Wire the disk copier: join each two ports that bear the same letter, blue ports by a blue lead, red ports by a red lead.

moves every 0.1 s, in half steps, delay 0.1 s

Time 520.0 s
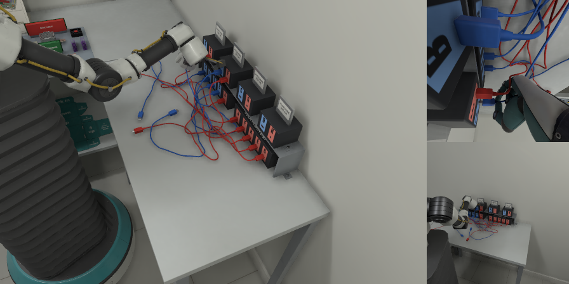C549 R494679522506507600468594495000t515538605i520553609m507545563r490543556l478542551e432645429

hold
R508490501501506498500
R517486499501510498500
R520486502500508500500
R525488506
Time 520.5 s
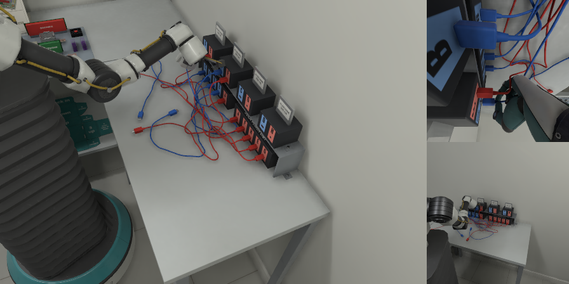C549 R495678522510507599467594497000t515538605i520553609m507545562r490543556l478542551e432646428

R529490509501502498500
R532488511
hold
hold
R516492503
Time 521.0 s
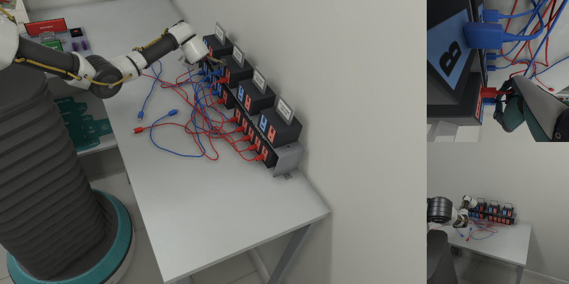C549 R496678522510507599466594497000t515539605i520554608m507545562r490543556l478542551e434643430

R506494500
R501496498
R495498496
hold
hold
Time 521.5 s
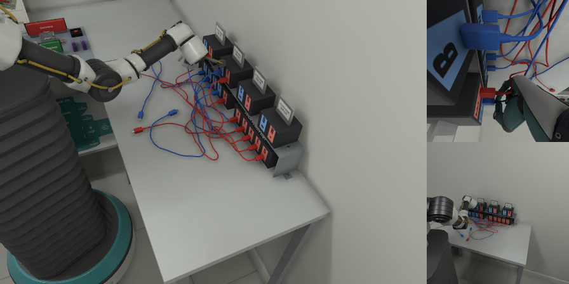C549 R496678522511507599467594497000t515539605i520553609m507545562r490543556l478542551e432646428

hold
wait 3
R500496500m500500501
Rt503505497i500493494m500499503r500499502l500499501
Rt503497501i499503498m500498507r500499504l501499503
Rt503492501i499510499m500499507r500496507l501497506
